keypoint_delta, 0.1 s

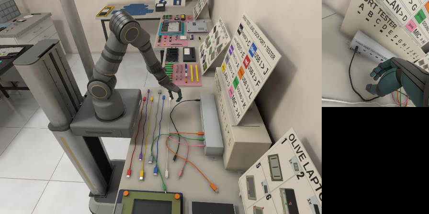R 42 685 822, 3 100 4, 86 0 -51, 19, tips 13 24 104, 20 55 106, 6 55 105. Base. Camera 776, -4 67 74, 100 5 0

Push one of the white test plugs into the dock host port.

R491508539489500498504501509t500500500i500500500m500500500 B500500500
